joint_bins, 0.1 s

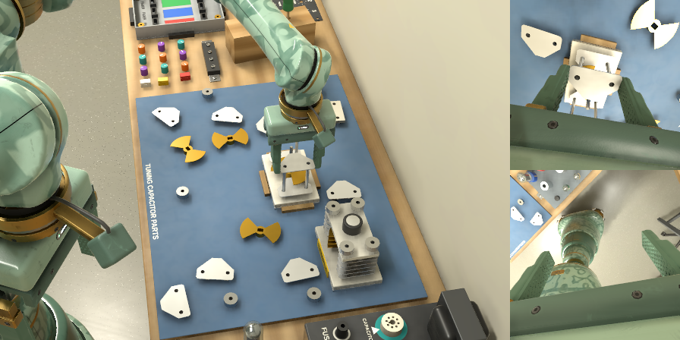R joints 137 47 -102 106 -101 127 -165, 385 -221 1308, -1 0 -100, 0 -100 0, 110. L joints 80 55 -91 94 109 -93 5, 477 325 966, 0 0 -100, -89 -46 0, 61. Torso joints 409. Base. Camera 663 -512 1864, -20 65 -73, 95 30 0

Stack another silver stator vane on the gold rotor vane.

128 128 128 128 128 128 128 255 126 127 128 127 126 130 127 119 128 128 128 128
